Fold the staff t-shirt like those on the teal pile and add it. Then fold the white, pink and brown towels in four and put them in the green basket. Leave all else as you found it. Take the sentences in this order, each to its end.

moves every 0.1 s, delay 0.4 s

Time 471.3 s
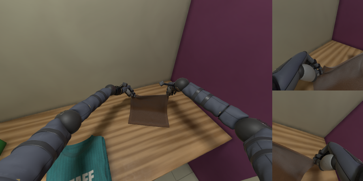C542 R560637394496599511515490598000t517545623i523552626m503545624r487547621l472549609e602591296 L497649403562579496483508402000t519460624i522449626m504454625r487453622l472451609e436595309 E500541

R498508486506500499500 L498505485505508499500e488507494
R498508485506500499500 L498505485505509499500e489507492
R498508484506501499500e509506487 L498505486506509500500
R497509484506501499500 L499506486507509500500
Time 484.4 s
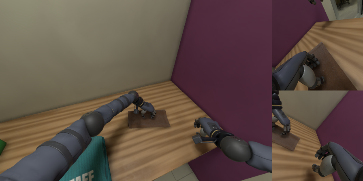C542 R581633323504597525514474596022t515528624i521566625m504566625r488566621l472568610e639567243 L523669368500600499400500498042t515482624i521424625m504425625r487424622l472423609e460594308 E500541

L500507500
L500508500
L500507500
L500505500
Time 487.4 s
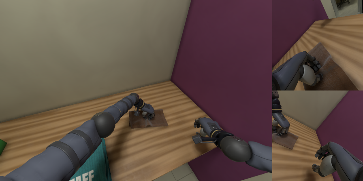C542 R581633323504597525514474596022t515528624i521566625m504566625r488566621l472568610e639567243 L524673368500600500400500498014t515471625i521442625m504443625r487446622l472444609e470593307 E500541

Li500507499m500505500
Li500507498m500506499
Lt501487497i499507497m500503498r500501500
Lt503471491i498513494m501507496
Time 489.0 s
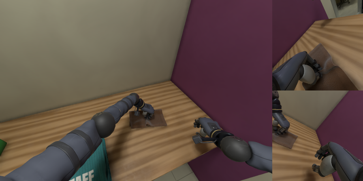C542 R581633323504597526514474596022t515528624i521566625m504566625r488566621l472568610e639567243 L524673369500600500400500498002t514468625i521450625m502450626r488453622l472452609e470593307 E500541

hold
hold
hold
L498504500
hold
L498505500
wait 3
L499499501500500500500
L498497500
L497494499
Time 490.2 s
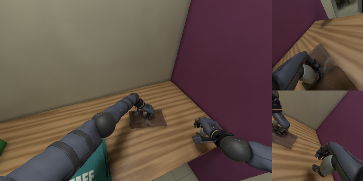C542 R581633323504597525514474596022t515528624i521566625m504566625r488566621l472568610e639567243 L524673369500600500400500498002t514468625i521450625m502450626r488453622l472452609e470592307 E500541

L498490499
L499486499m504513493e482496506
L500485499t507456478e484493506
L500485499e486494506
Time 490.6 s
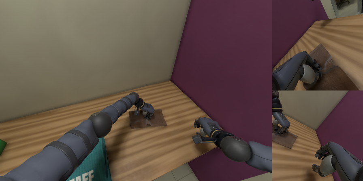C542 R581633323504597525514474596022t515528624i521566625m504566625r488566621l472568610e639567243 L523671368500600500400500498002t514467625i522450626m502450626r488453622l472452609e462595308 E500541

L500485500
L499485500
L500487500m504514493
L500489500
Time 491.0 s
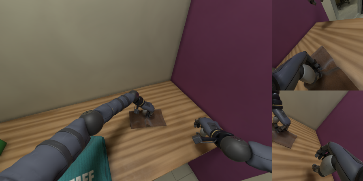C542 R581633323504597525514474596022t515528624i521566625m504566625r488566621l472568610e639567243 L523666368500600500400500498002t514467625i522450626m502450626r488453622l472452609e455593310 E500541

L500491500
L500495500m503514492
hold
hold
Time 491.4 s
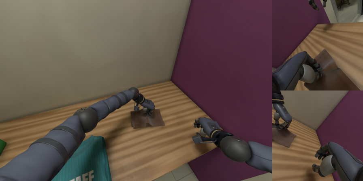C542 R581633323504597525514474596022t515528624i521566625m504566625r488566621l472568610e639567243 L523660368500600500400500498002t514467625i522449626m502450626r488453622l472452609e452591311 E500541

hold
L500500499
L500496500
L500491500
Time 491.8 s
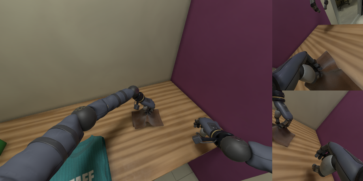C542 R581633323504597525514474596022t515528624i521566625m504566625r488566621l472568610e639567243 L523657368500600500400500498002t514467625i522449626m504450627r488453622l472452609e451590312 E500541

L500486500
L499484500
L500481500
L500480500
L500479500
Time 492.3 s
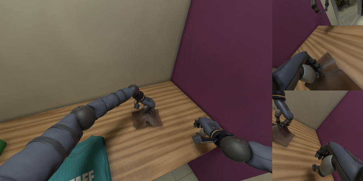C542 R581633323504597525514474596022t515528624i521566625m504566625r488566621l472568610e639567243 L523654368500600500400500498002t514467625i522449626m504450627r488453622l472452609e449589312 E500541

L500478500
L499477499e493486506
L499476500
L499476500
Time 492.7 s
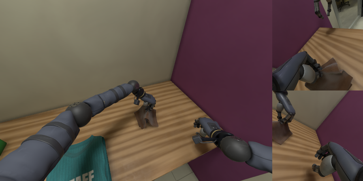C542 R581633323504597525514474596022t515528624i521566625m504566625r488566621l472568610e639567243 L523645368500600500400500498002t514467625i522449626m504450627r488453622l472452609e446586314 E500541

L500477499500499500500
L498478500500498500500
L497478500500497500500
L496479500499497501500
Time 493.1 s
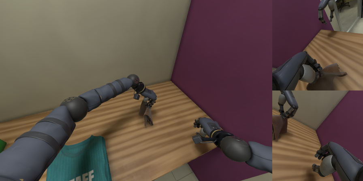C542 R581633323504597525514474596022t515528624i521566625m504566625r488566621l472568610e639567243 L523635368500600500400500498002t514467625i522449626m504450627r488453622l472452609e443580316 E500541

L495480500500498501500
L495483500500498500500
L494484500500498500500
L494485500500498500500
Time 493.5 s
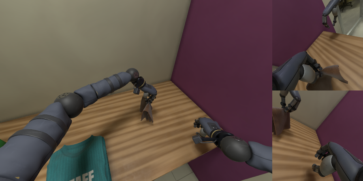C542 R581633323504597525514474596022t515528624i521566625m504566625r488566621l472568610e639567243 L522625368500600500400500495002t514467625i522450626m504450627r488453622l472452609e440576317 E500541

L495487500500498500500e493491501
L496490499500498500500e493490501
L496492500e494493500
L498496500
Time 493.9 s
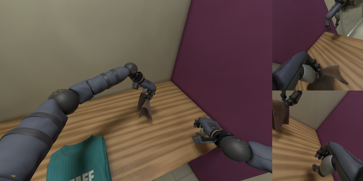C542 R581633323504597525514474596022t515528624i521566625m504566625r488566621l472568610e639567243 L519618368500600500400500492002t514467625i522450626m504450627r488453622l472452609e436572317 E500541

hold
L500500500
hold
hold
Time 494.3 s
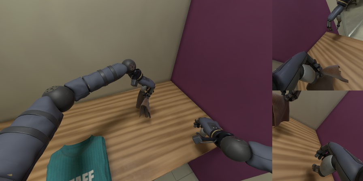C542 R581633323504597525514474596022t515528624i521566625m504566625r488566621l472568610e639567243 L518614368500600500401500490002t514467625i522450626m504450627r488453622l472452609e434569317 E500541

hold
hold
hold
hold
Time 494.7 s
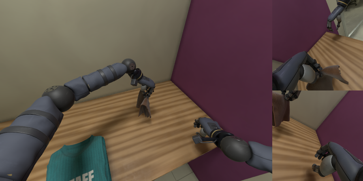C542 R581633323504597525514474596022t515528624i521566625m504566625r488566621l472568610e639567243 L518614368500600500401500490002t514467625i522450626m504450627r488453622l472452609e434569317 E500541

hold
hold
hold
hold
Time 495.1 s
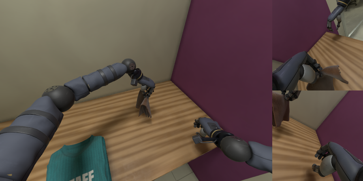C542 R581633323504597525514474596022t515528624i521566625m504566625r488566621l472568610e639567243 L518614368500600500401500490002t514467625i522450626m504450627r488453622l472452609e434569317 E500541

hold
hold
hold
hold
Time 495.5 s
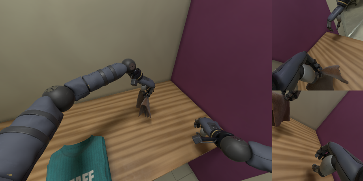C542 R581633323504597525514474596022t515528624i521566625m504566625r488566621l472568610e639567243 L518614368500600500401500490002t514467625i522450626m504450627r488453622l472452609e434569317 E500541

hold
hold
hold
hold
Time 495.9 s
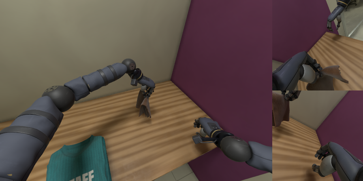C542 R581633323504597525514474596022t515528624i521566625m504566625r488566621l472568610e639567243 L518614368500600500401500490002t514467625i522450626m504450627r488453622l472452609e434569317 E500541

hold
hold
hold
L494499499500497500500
L487497498500495500500
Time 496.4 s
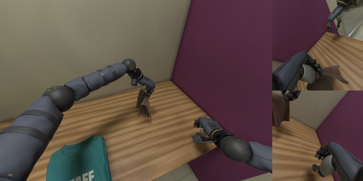C542 R581633323504597525514474596022t515528624i521566625m504566625r488566621l472568610e639567243 L518614368500600500401500490002t514467625i522450626m504450627r488453622l472452609e434569317 E500541

L483496498500494500500
L482496497500494500500
L481496497500493500500
L480495497500492500500
L479495497500492500500
